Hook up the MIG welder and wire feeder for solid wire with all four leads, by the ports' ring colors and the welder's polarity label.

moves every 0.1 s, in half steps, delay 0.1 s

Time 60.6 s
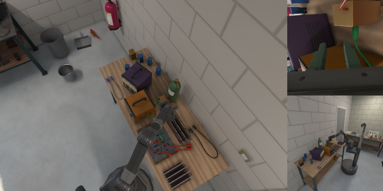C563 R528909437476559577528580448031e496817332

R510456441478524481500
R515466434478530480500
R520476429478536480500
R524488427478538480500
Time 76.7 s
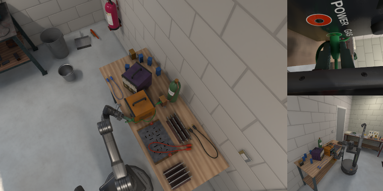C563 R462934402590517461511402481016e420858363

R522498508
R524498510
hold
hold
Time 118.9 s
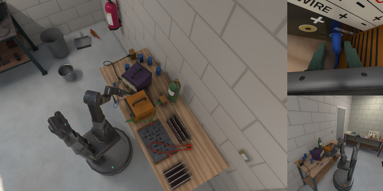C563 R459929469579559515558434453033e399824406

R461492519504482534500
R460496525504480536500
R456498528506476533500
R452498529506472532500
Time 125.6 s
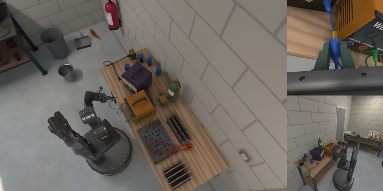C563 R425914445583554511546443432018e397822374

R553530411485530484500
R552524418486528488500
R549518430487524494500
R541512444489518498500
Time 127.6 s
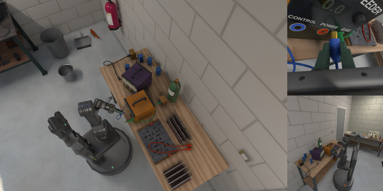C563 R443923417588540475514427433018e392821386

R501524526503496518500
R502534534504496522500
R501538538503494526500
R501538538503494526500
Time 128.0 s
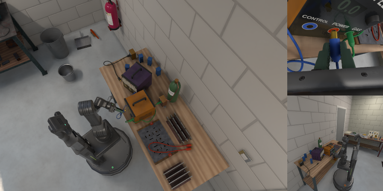C563 R443929423583552478525431433018e392822389

R499528529502496520500
R499518518502496514500
R499508508
hold
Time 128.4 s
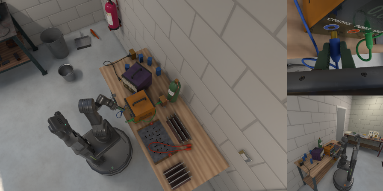C563 R443934428576562481536435433018e392822391

hold
R502500500
R504500501498502500500
R509500503
R511500504
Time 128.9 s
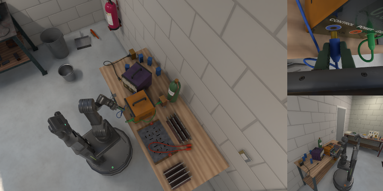C563 R444935429575563481536435433018e393822392

R513500506
R516500509
R518500509
R520500509
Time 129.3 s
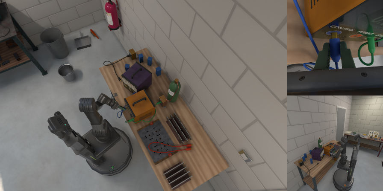C563 R446935430575563480536435433018e393822393

R520500509502498498500
R520500511
R518500509
R520500511
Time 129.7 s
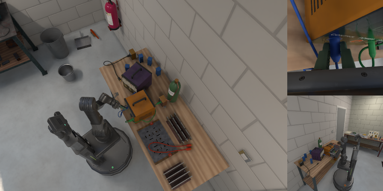C563 R448934431575563480536435433018e394822395

R520500511
hold
hold
R511500506
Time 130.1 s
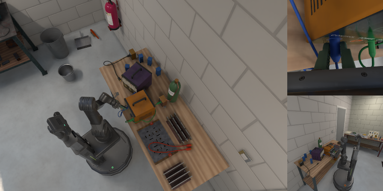C563 R448934431574564479536435433018e394822395

R504500501503494495515
R502500500
hold
hold
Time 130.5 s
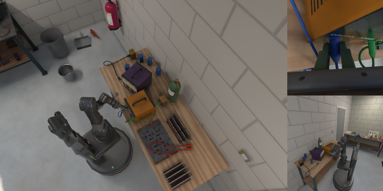C563 R448934431575563480536436433018e394822394

hold
hold
hold
R496494501
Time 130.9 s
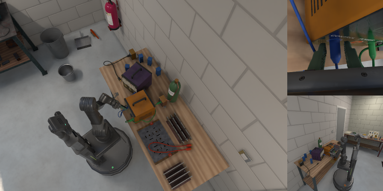C563 R449935432576562481537436433033e394822394

R492490503
R485484509502502500500
R482480515502506500500
R479480528506510499500
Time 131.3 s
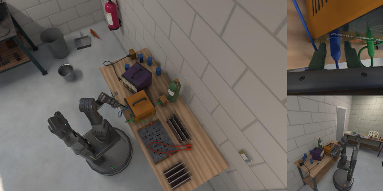C563 R446931433576562481535436431033e393822392

R475482541510516498500
R471488556514524498500
R472494570516530499500
R474500582520536498500
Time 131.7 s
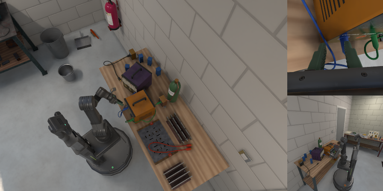C563 R440929445573564475522443421033e391823400

R475506590522540498500
R476510592522540496500
R476508594524540496500
R476508594524540496500
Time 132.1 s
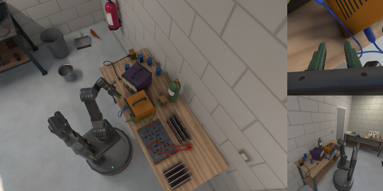C563 R435930462566566465499455411033e390827415

R478508591524540498500
R478508591524542498500
R476506594522542496500
R476506594521542494500
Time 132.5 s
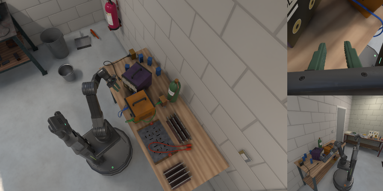C563 R429932483556572458469471409033e389834432

R478506593521542494500
R484504594519542493500
R488504594517542491500
R492502591516540489500
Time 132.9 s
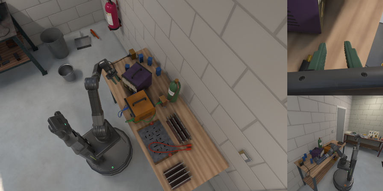C563 R425933503545575452441485421033e389845448

R497500584514538489500
R500500571510532490500
R502498557507524493500
R503496538505518493500
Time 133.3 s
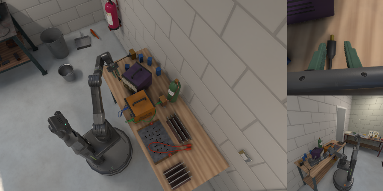C563 R424934521538577448421497438033e390859463

R502498522503512495500
R500500510
hold
hold
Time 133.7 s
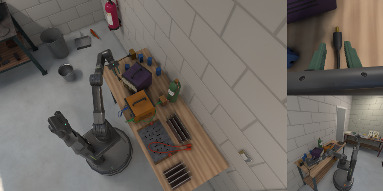C563 R424933526536577447417500444033e391865469

hold
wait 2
R499496494
hold
hold
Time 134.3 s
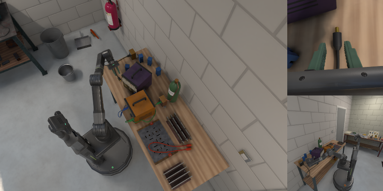C563 R424933525536577447417500444033e391865468

hold
R503504493502502500500
R504510487
R507518481502504502500
R508526478505506503500
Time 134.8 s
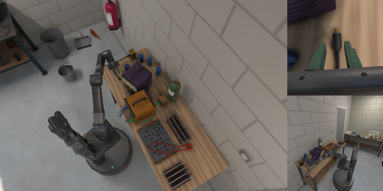C563 R425934524536577447417500445033e391864468

R510532478
R509534480502504502500
R505532485
R505524491
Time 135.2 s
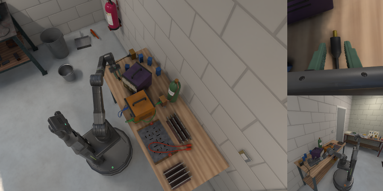C563 R426941520533578447415500448033e393862466

R501516494
R501510496
hold
hold
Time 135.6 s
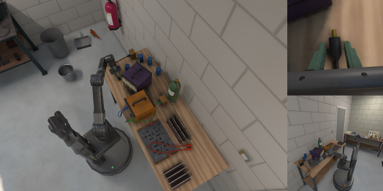C563 R427946519532579447415500448033e393863467

R500498498502500500467
hold
hold
hold
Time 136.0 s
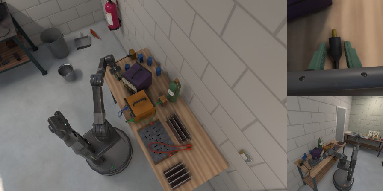C563 R427946519532579448415500448033e393863467

hold
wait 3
R500492498
R499484496
R499478496500498500500
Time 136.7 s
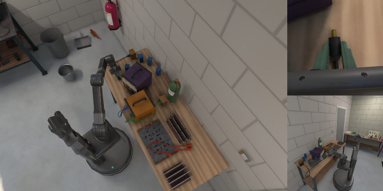C563 R427945519532579448415500448020e393863467

R501474494500492500500
R501474492500484500500
R500476488500478502500
R501482486500470502500
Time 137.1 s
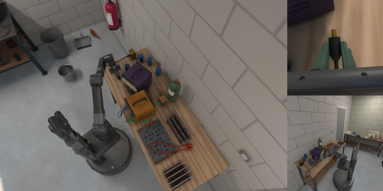C563 R427941518535579450418500443020e392859464

R503488483498462500500
R503494481498454500500
R502498479500452502500
R502496479500450502500
